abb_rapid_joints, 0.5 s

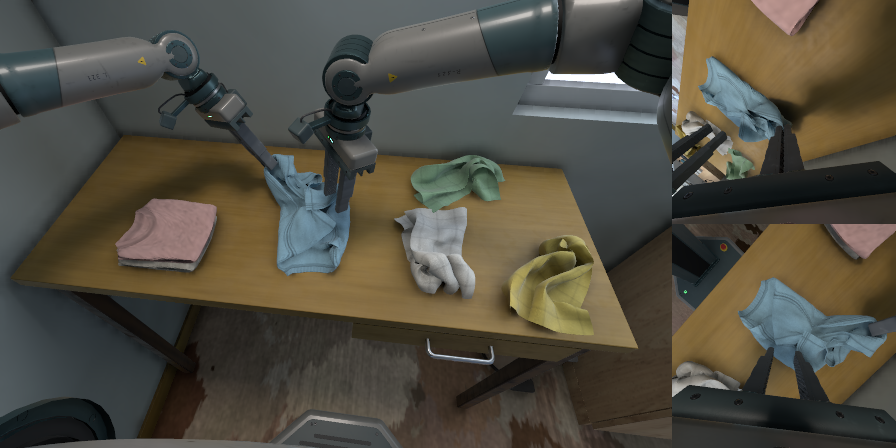R joints 101 9 -109 97 -80 67 -41, 559 63 928, 0 9 -100, 81 58 5, 37. L joints 87 50 -96 90 -68 63 -1, 652 224 918, 1 -50 -87, 57 72 -41, 3. Torso joints 697. Base. Head 7 53. Camera 130 11 1414, 60 7 -80, 12 -99 0
T_ROB_R: MoveAbsJ [101.4,9.3,-108.8,97.3,-80.2,66.9,-41.3], vmax, fine, tool0;
T_ROB_R: g_MoveTo 37.3;
T_ROB_L: MoveAbsJ [87.0,49.5,-95.7,90.3,-67.7,63.2,-1.0], vmax, fine, tool0;
T_ROB_L: g_MoveTo 2.5;
Set_torso [697.3];
Set_base [0.0,0.0,0.0];
Set_head [7.0,52.7];

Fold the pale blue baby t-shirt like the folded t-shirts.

T_ROB_R: MoveAbsJ [100.3,5.9,-109.1,92.4,-79.6,66.9,-35.0], vmax, fine, tool0;
T_ROB_L: MoveAbsJ [87.0,49.5,-95.7,90.3,-67.7,63.3,-1.0], vmax, fine, tool0;
T_ROB_L: g_MoveTo 0.0;
Set_base [0.1,0.1,0.0];
Set_head [6.9,52.6];
